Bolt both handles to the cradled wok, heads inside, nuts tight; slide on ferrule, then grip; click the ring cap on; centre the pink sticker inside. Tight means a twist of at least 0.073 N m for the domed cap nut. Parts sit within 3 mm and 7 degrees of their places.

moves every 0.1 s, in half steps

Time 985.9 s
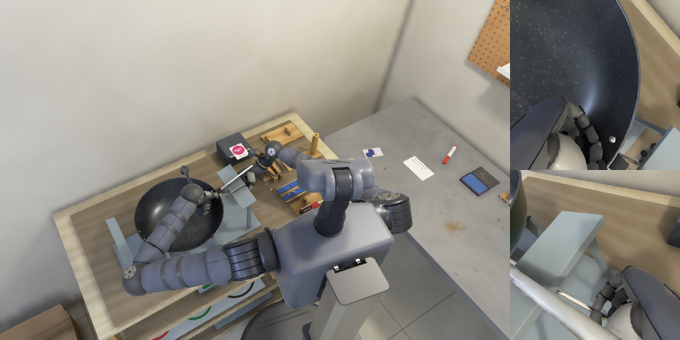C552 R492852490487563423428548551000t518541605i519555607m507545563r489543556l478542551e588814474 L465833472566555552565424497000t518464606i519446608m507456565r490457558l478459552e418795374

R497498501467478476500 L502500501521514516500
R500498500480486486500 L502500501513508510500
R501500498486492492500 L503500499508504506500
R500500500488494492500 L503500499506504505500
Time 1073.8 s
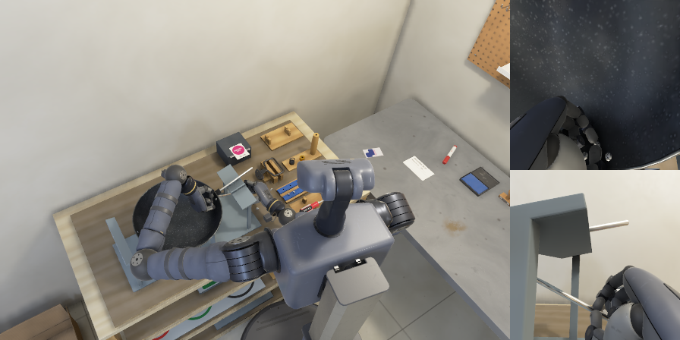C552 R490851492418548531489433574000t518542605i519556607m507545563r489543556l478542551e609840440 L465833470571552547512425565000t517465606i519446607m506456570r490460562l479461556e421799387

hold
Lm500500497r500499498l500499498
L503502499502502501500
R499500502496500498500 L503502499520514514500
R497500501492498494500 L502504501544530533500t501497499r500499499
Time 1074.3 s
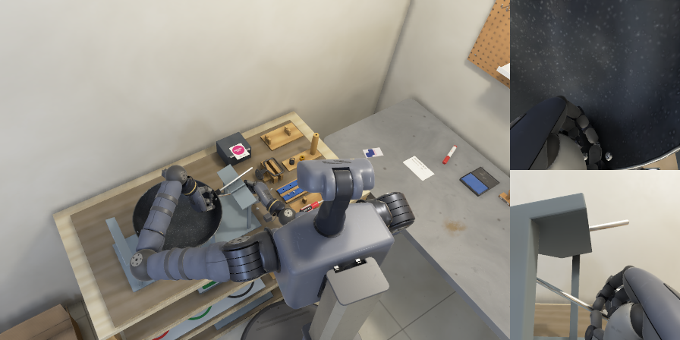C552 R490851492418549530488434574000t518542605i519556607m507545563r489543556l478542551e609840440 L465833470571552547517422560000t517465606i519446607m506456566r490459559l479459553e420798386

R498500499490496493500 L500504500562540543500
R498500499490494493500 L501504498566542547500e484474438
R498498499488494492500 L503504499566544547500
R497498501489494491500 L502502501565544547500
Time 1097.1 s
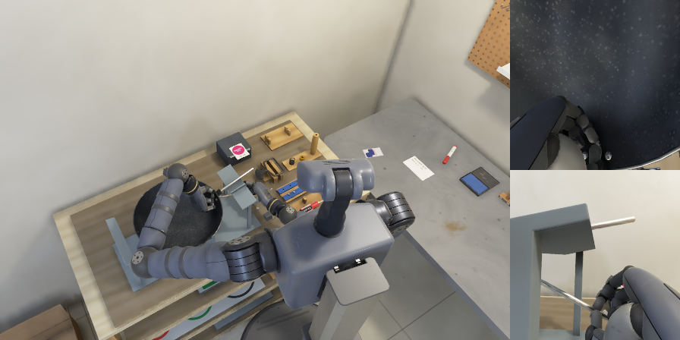C552 R489852490420553527484438577000t517542605i519556607m507545563r489543556l478542551e608843432 L465833470571555545515427566000t517464605i519446608m507457569r490460561l479460555e421799388

Lr500499499
L502502501503502503500
L502502501527516519500t501497500i501502499m500500499r500499499
L500502500552534536500t500498500i500502499
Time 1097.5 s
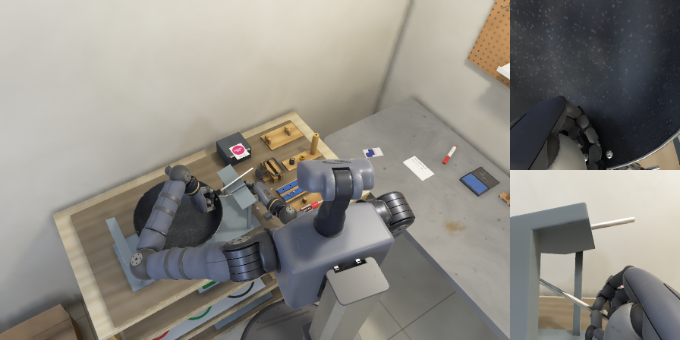C552 R490852490420553527484438577000t517542605i519556607m507545563r489543556l478542551e608843432 L465833470569555546527421554000t517464606i519446608m507456568r490459560l478460555e420798387

L501502498563542546500r500499499l500500499e483476446
L501504498565542547500t500497499i500503499m500500499r500499498
R498498499 L500504500565542545500i501503498m500500498l500499498
L500502500560538542500i501504498
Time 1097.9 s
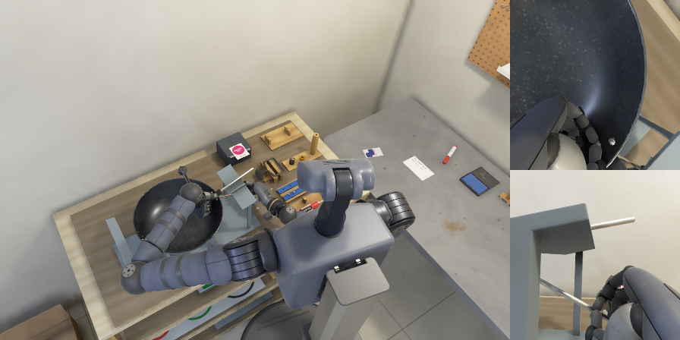C552 R490852490420553527484438577000t517542605i519556607m507545563r489543556l478542551e608842432 L465834470566555552564424500000t518464606i519446608m507456566r490458558l478459553e417793374

L502500501537524525500
L502500501514508508500t500497499
hold
hold
R499498497
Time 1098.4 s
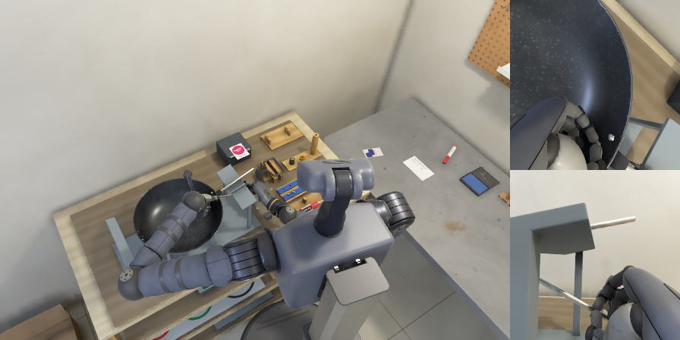C552 R490852490420553527484438577000t517542605i519556607m507545563r489543556l478542551e608842432 L465834470565554553569429487000t518464606i519446608m507456565r490458558l478459553e417791369

hold
hold
R498498499498498499500
R498496499490492493500e518478558
R498496499480486486500
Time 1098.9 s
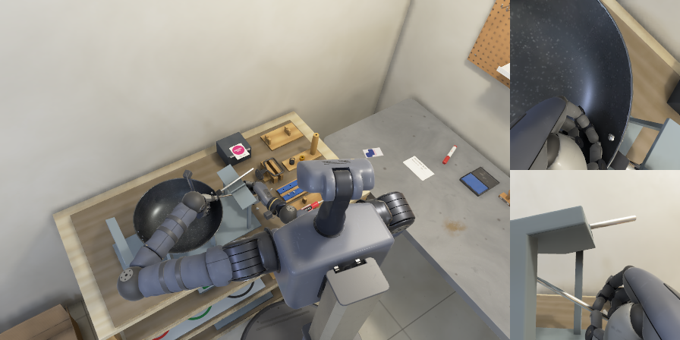C552 R489852490420555523482441578000t517542605i519556607m507545563r489543556l478542551e609841437 L465834470565554553569429487000t518464606i519446608m507456565r490458558l478459553e417791369

R498496499473482481500
R496498498467478476500
R496498498462474472500
R499496497460472471500
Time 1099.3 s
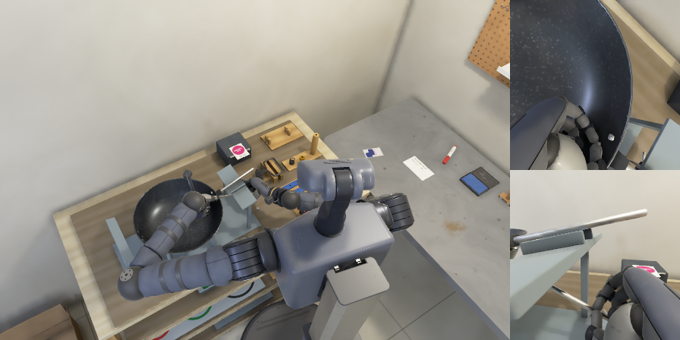C552 R489853490429570497461464585000t517542605i519556607m507545563r489543556l478542551e613827461 L465834470565554553570429487000t518464606i519446608m507456565r490458558l478459553e417791369

R499496497459472470500e487378621
R498496499460474471500
R500494500465476475500
R498494499469478477500
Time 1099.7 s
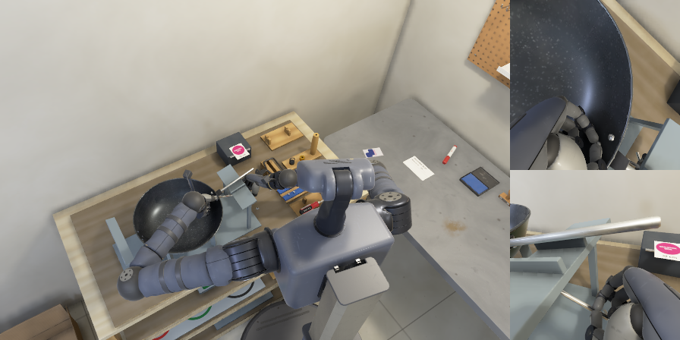C552 R490853488447577464442498581000t517542605i519556607m507545563r489543556l478542551e610803483 L465834470565554553569429487000t518464606i519446608m507456565r490458558l478459553e417791369

R499494502470480478500
R498494504472480479500e456436529
R498496505470480478500e462484507
R499498502465478475500
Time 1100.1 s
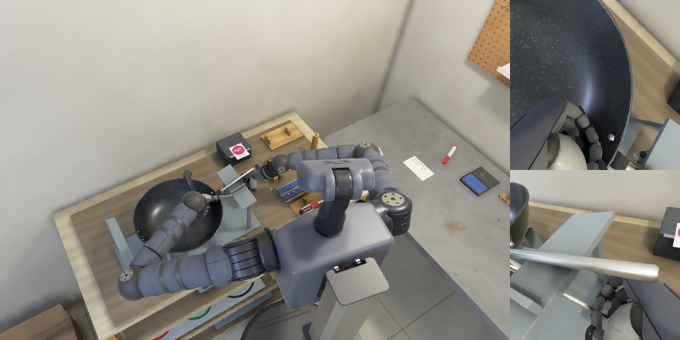C552 R491853488466574441433525570000t517542605i519556607m507545563r489543556l478542551e601790489 L465834470565554553569429487000t518464606i519446608m507456565r490458558l478459553e417791369

R500498500460474471500
R497498501459472470500
R496498500460472473500
R496498498466478478500
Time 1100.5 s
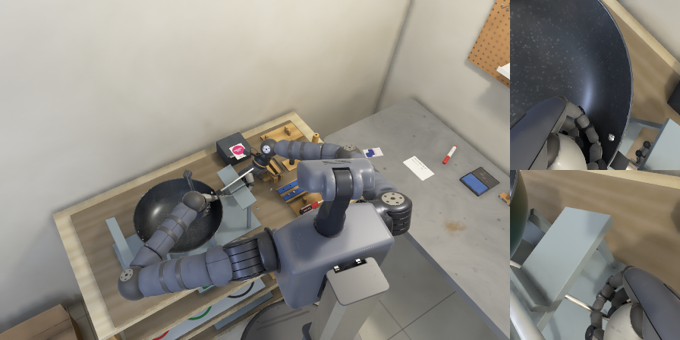C552 R492852488494556418430557544000t517542605i519556607m507545563r489543556l478542551e584792486 L465834470565554553569429487000t518464606i519446608m507456565r490458558l478459553e417791369

R499498497475484482500
R498500499479486484500
R498500499482486487500
R497498497488492492500
